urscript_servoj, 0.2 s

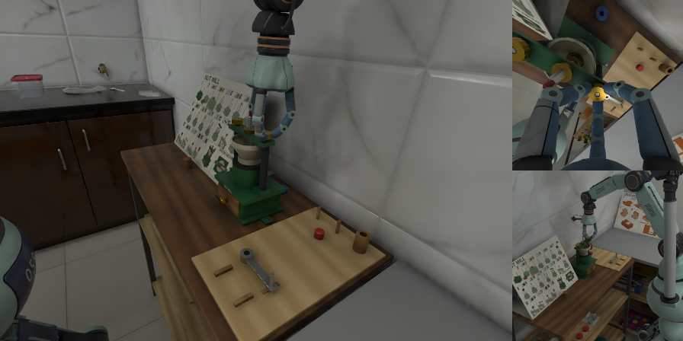R joints 8 25 90 4 57 79, 513 -62 219, 0 4 -100, 3 -100 -4, 21, tips 0 -18 146, 15 9 145, -16 10 146. Torso joints 271. Base. Camera 196 -485 394, 51 73 -45, 83 -55 4
servoj([0.1381, 0.4346, 1.5790, 0.0674, 0.9943, 1.3707])
rq_move(218)
set_thumb([0.000, -0.018, 0.146])
set_index([0.015, 0.009, 0.145])
set_middle([-0.016, 0.010, 0.146])
set_torso([0.271])
set_base([0.000, 0.000, 0.0000])

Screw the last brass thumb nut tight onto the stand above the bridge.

servoj([0.1359, 0.4284, 1.5860, 0.0617, 0.9865, 1.8646])
rq_move(244)
set_thumb([0.000, 0.002, 0.135])
set_index([-0.010, -0.003, 0.128])
set_middle([0.010, -0.007, 0.128])
